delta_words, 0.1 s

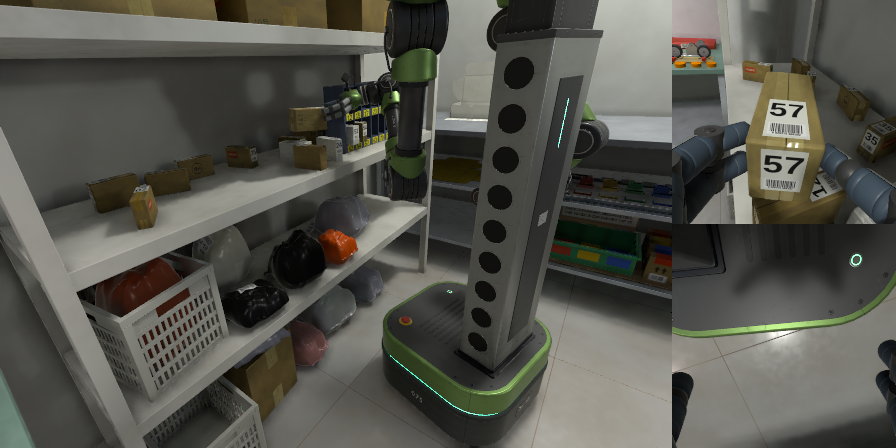R 561 668 1107, 0 100 0, -61 0 79, 126, tips 0 -75 146, 12 74 147, -12 74 147. L -51 120 1106, -81 25 -53, -55 0 84, 44, tips 0 31 145, 12 -30 147, -12 -30 147. Base. Camera 1114, -2 41 91, 100 6 0

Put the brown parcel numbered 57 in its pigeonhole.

R right 0 L right 70 away 38 cw 11 close 15t500488497i500510498m500510498 B500500500
